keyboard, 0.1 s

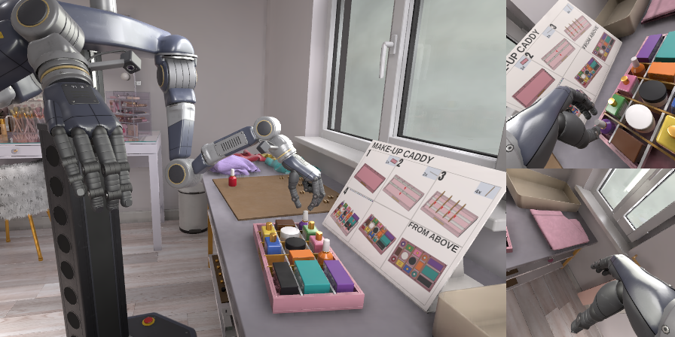R -196 131 411, 0 100 0, 68 0 -73, 96, tips 15 -12 123, 21 106 124, 4 106 125, -13 107 122, -28 104 102. L 150 303 841, 5 100 -2, -91 5 40, 20, tips 15 -30 124, 24 -64 125, 7 -64 125, -10 -40 65, -22 -40 57. Base. Camera 1143, 1 24 97, 100 -2 0

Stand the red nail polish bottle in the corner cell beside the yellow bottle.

L> a3 r13 w8 q1 little 0 0 1
